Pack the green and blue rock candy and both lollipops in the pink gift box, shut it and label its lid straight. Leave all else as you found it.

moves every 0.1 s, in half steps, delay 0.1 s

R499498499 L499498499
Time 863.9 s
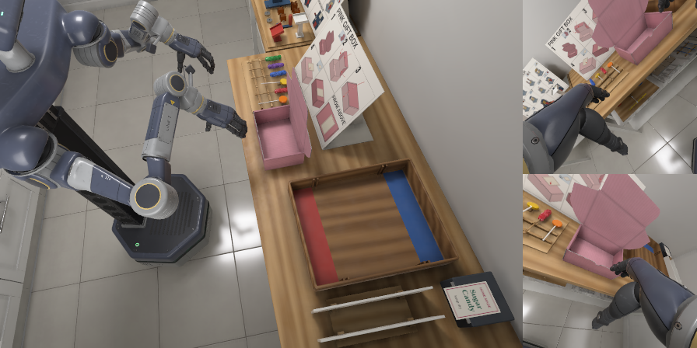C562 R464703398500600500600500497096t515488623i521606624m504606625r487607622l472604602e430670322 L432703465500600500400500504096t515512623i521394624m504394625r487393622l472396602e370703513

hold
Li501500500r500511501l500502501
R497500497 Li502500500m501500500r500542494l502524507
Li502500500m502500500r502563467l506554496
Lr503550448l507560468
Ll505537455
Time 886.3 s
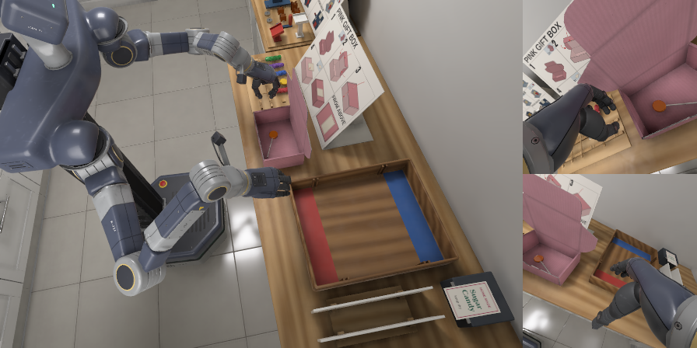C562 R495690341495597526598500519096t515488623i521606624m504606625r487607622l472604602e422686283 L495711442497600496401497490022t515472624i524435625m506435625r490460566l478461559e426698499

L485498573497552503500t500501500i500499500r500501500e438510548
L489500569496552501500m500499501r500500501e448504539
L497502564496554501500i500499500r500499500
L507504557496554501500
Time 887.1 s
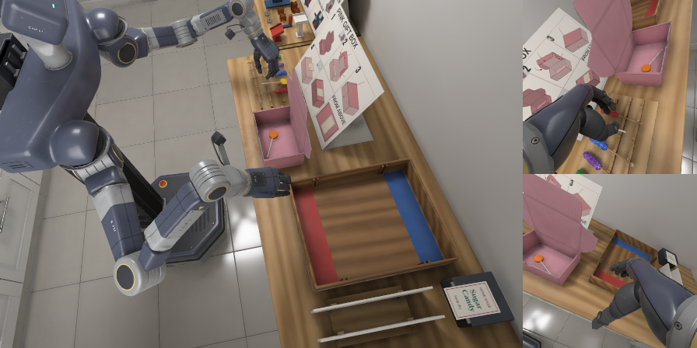C562 R495690341495597525598500519096t515488623i521606624m504606625r487607622l472604602e422686283 L497713469490599494425497566023t515472624i524434625m506434626r490460566l478461559e419695507

L543510530497552500500
L542510529497550500500
L538510525497544500500
L529508519497536500500
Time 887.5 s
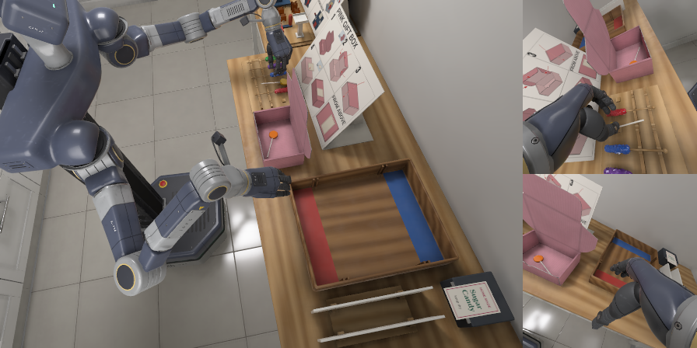C562 R495690341495597525598500519096t515488623i521606624m504606625r487607622l472604602e422686283 L507715475488599495456499590023t515472624i524434625m506434626r490460566l478461559e433684500

L518504513499524499500
L507500507
L500500503501502499500
hold
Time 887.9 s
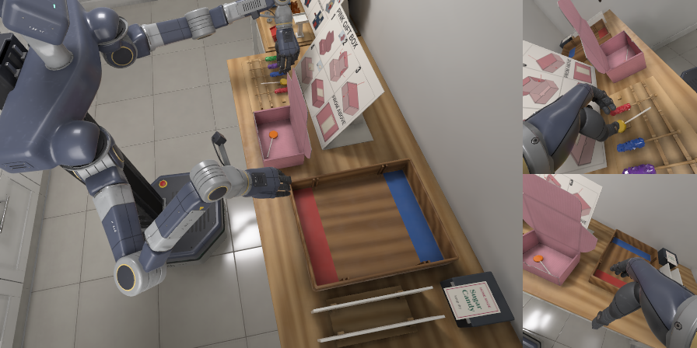C562 R495690341495597526598500519096t515488623i521606624m504606625r487607622l472604602e422686283 L511716477487599496469500595023t515472624i524434625m506434626r490460566l478461559e438679495

L496500501500500500500
L494506500
L486522497
L479538495500502500500
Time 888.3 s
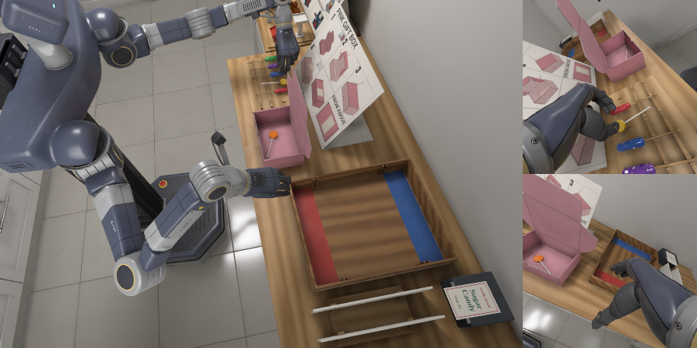C562 R495690341495597526598500519096t515488623i521606624m504606625r487607622l472604602e422686283 L510717477487599496470500595023t515472624i524434625m506434626r490460566l478461559e437681496

L476546495e481530512
L477546497
L483540497499500501500
L490534498
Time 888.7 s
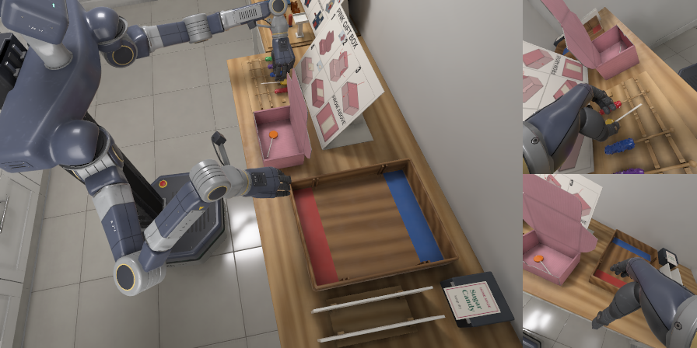C562 R495690341495597525598500519096t515488623i521606624m504606625r487607622l472604602e422686283 L506727476487599496470500596023t515472624i524434625m506434626r490460566l478461559e433688498

L494530497
L496522499
L497510500
L497502500
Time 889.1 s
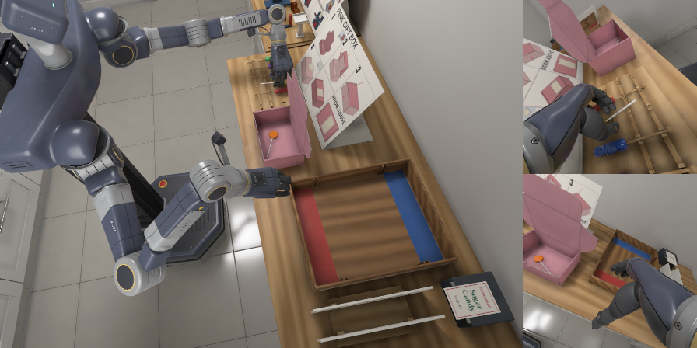C562 R495690341495597526598500519096t515488623i521606624m504606625r487607622l472604602e422686283 L505733476486599496470500596023t515472624i524434625m506434626r490460566l478461559e432690498

hold
Lt500496500i500504500m500506499
hold
Lt500496500i500504500m500505500
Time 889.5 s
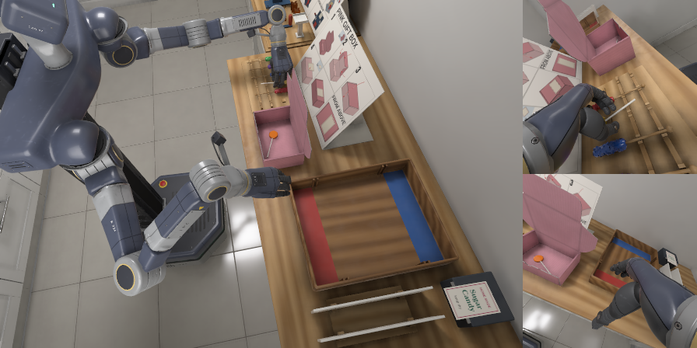C562 R495690341495597525598500519096t515488623i521606624m504606625r487607622l472604602e422686283 L505733476486599496470500596016t515469624i524437625m506439625r490460566l478461559e432690498

Lt500497500i500505500m500504500
Lt500497500m500504500
Lt500497500i500505500m500505500
Lt499496500i500505500m500504500
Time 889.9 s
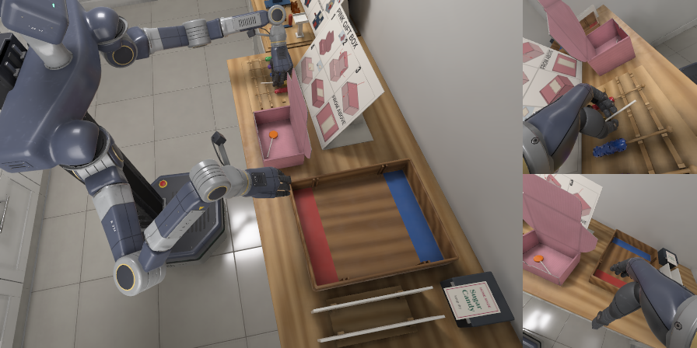C562 R495690341495597525598500519096t515488623i521606624m504606625r487607622l472604602e422686283 L505733476486599496470500596008t516466624i524442625m506444625r490460566l478461559e432690498

Li500505500m500505500
Lt500496500i500505500m500504500
Lt500496500i500504500m499500500
Lt500497499i499501499m500502499
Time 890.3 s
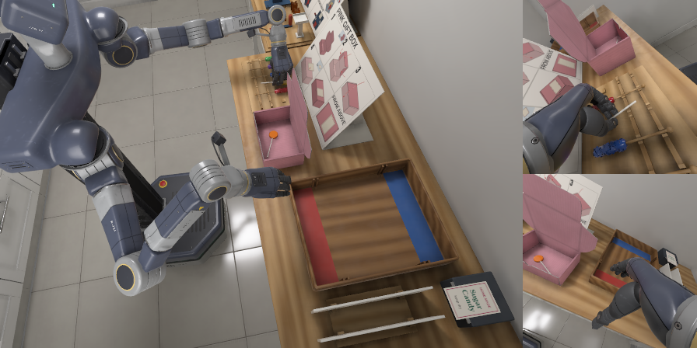C562 R495690341495597526598500519096t515488623i521606624m504606625r487607622l472604602e422686283 L505733476487599496470500596002t515463625i524447626m506446626r490460566l478461559e432690498

Lt501493497i499503498m500504497r500500498l501499498
Lt501489496i498504498m500507497r500500497
Ll501499497
L497492500i499505498r500500497
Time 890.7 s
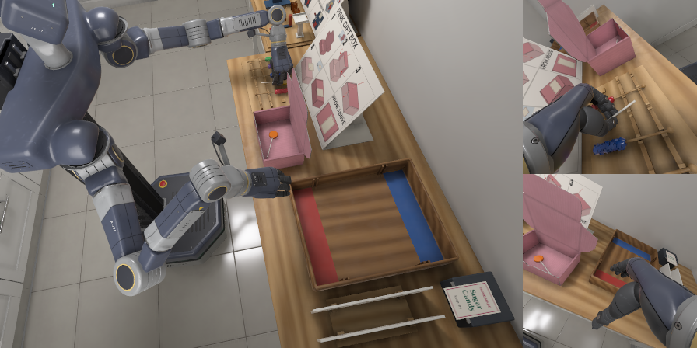C562 R495690341495597526598500519096t515488623i521606624m504606625r487607622l472604602e422686283 L505733476486599496470500596000t515462624i523447625m507447625r490459563l479460557e432690498

L497476500r500500497l500500498
L494462500r500500497l500500498
L490454498r500500497l500500498
L484452498
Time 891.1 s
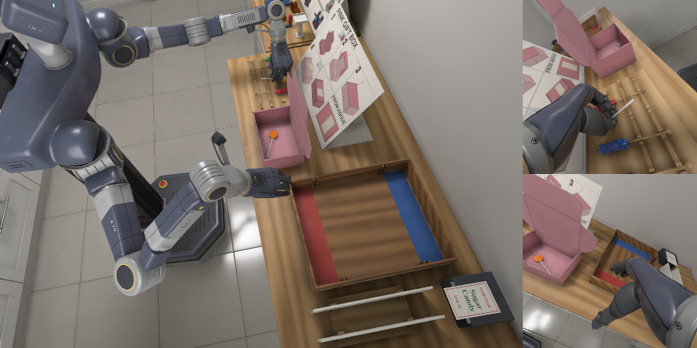C562 R495690341495597525598500519096t515488623i521606624m504606625r487607622l472604602e422686283 L504726476487599496471500596000t515462624i524448625m507448625r490460560l479460554e432688499

L482460498r500499497l500499498
L483474497
L490488498
Li499504499r499499498l500499498
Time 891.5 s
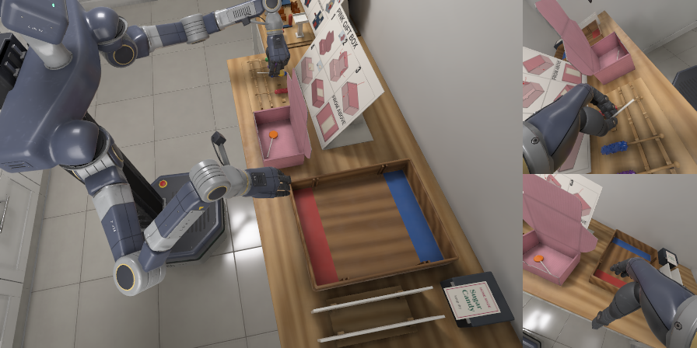C562 R495690341495597525598500519096t515488623i521606624m504606625r487607622l472604602e422686283 L501720476487599496470500595000t515462624i524448625m507448625r490459557l479459552e430688501

hold
hold
hold
hold
L497498497
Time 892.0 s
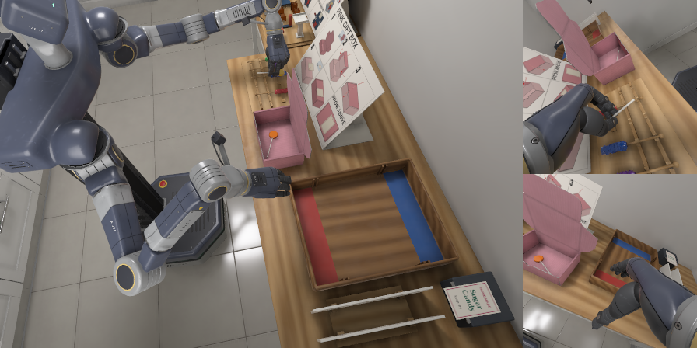C562 R495690341495597525598500519096t515488623i521606624m504606625r487607622l472604602e422686283 L501720475486599496470500596000t515462624i524448625m507448625r490458556l478458551e430688501

hold
hold
hold
L482488484503488497500
L465476464504476496500e459528526
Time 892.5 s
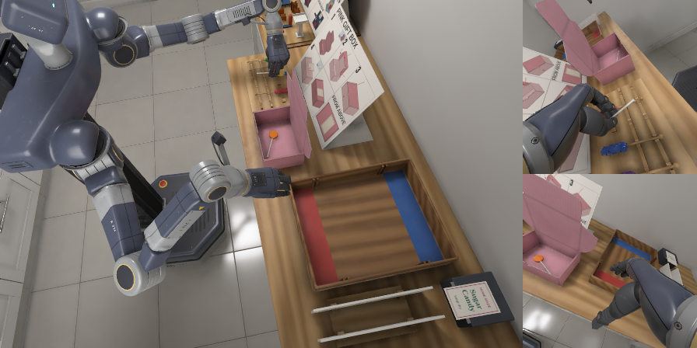C562 R495690341495597525598500519096t515488623i521606624m504606625r487607622l472604602e422686283 L501720475487599496469500595000t515462624i524448625m507448625r490458556l478458551e428690502

L456466443506464494500
L455462424507456493500
L472472408506456494500
L493484398504460496500
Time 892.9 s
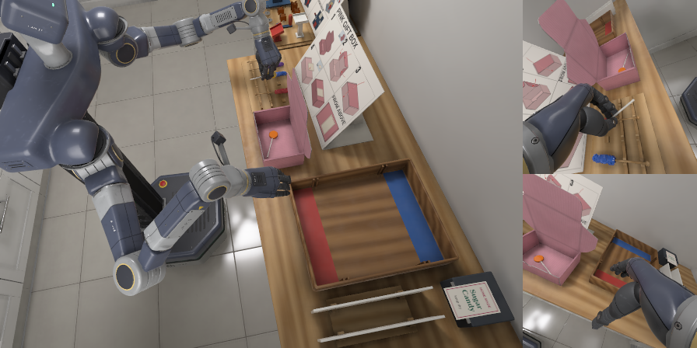C562 R495690341495597525598500519096t515488623i521606624m504606625r487607622l472604602e422686283 L492713461492600498444497582000t515462624i524448625m507448625r490458556l478458551e420697505

L509492394504464496500e529500478
L517496394504466493500e542490471
L519496396504468493500
L517496397504468496500
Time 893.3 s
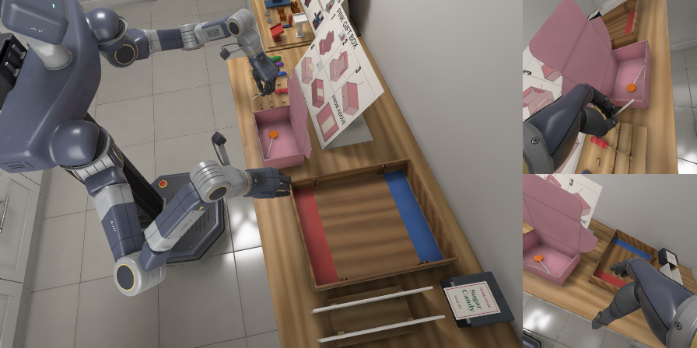C562 R495690341495597525598500519096t515488623i521606624m504606625r487607622l472604602e422686283 L495712438496600501423497564000t515462624i524448625m507448625r490458556l478458551e428696499

L517498397504468496500
L520498397504468493500
L520498397504468493500e558472422
L517502400503468494500e554470415
